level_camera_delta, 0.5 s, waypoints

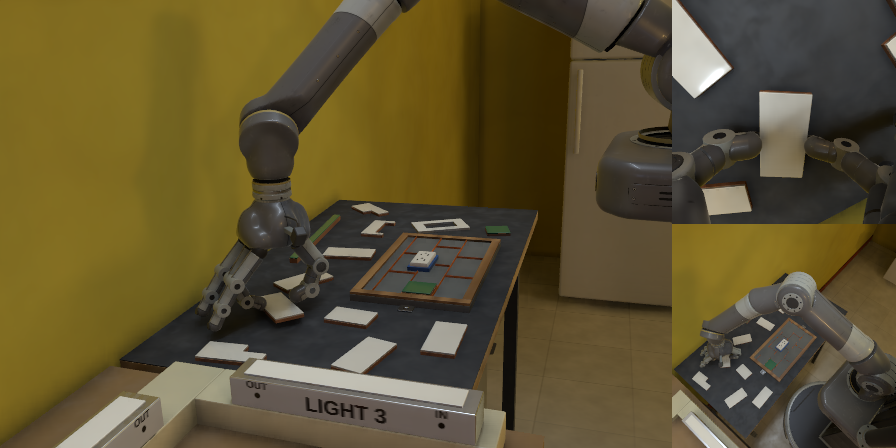R -114 443 1044, -2 100 -1, -90 -2 -44, 39, tips 0 -33 158, 30 113 166, 0 30 160, -30 114 165. Base. Camera 462, -1 29 96, 100 5 0

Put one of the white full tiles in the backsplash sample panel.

R520475510500500499485t500502499i500498501m500497498r500496503 B501500500
